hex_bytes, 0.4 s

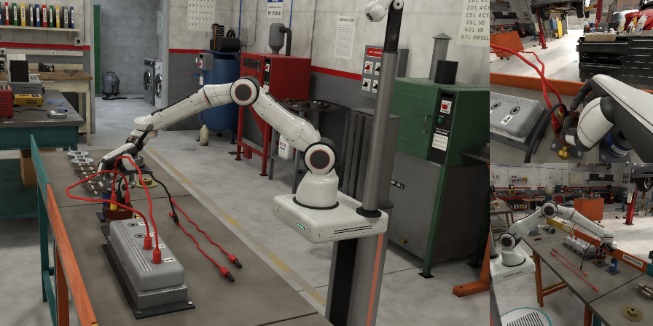R -406 594 1684, 23 80 -56, -92 -1 -40, 9, tips 27 45 155, 25 86 157, 10 63 91, -15 60 81, -31 59 73. Base. Camera 1622, 2 26 96, 100 -6 0

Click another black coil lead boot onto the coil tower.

72451F5AD79974CA3BE087F17F98017FF81D7FE7F37F588080A7D486880A7DA866800800800
